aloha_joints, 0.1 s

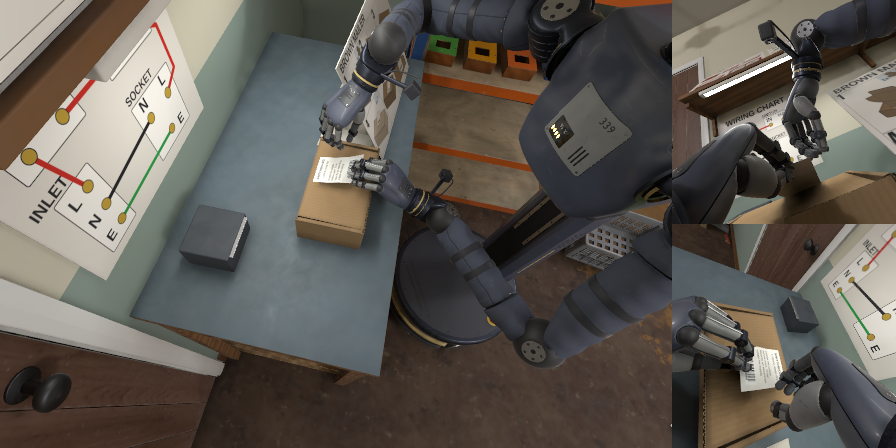R joints 54 54 -49 121 59 -80 30, 501 -197 147, -4 -4 -100, 90 42 -5, 14, tips 15 33 125, 21 61 126, 4 62 125, -12 62 122, -28 64 109. L joints 28 19 -74 105 100 40 -67, 481 -127 129, 70 -63 -33, -35 10 -93, 0, tips 15 -44 123, 21 -53 126, 5 -54 125, -11 -44 119, -27 -50 110. Torso joints 714. Base. Camera 670 313 751, -15 -44 -89, -97 22 5
[0.486, 0.332, -1.284, 1.835, 1.744, 0.690, -1.161, 0.00, 0.015, -0.044, 0.123, 0.021, -0.053, 0.126, 0.005, -0.054, 0.125, -0.011, -0.044, 0.119, -0.027, -0.050, 0.110, 0.942, 0.948, -0.864, 2.110, 1.025, -1.390, 0.531, 0.14, 0.015, 0.033, 0.125, 0.021, 0.061, 0.126, 0.004, 0.062, 0.125, -0.012, 0.062, 0.122, -0.028, 0.064, 0.109, 0.714, 0.000, 0.000, 0.000]

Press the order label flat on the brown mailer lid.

[0.472, 0.338, -1.296, 1.816, 1.693, 0.698, -1.114, 0.00, 0.019, -0.072, 0.108, 0.019, -0.030, 0.114, 0.005, -0.044, 0.120, -0.011, -0.045, 0.120, -0.027, -0.050, 0.110, 0.965, 0.861, -0.893, 2.021, 0.984, -1.393, 0.514, 0.14, 0.015, 0.032, 0.125, 0.021, 0.061, 0.126, 0.004, 0.062, 0.125, -0.012, 0.062, 0.122, -0.028, 0.064, 0.109, 0.714, 0.000, 0.000, 0.000]
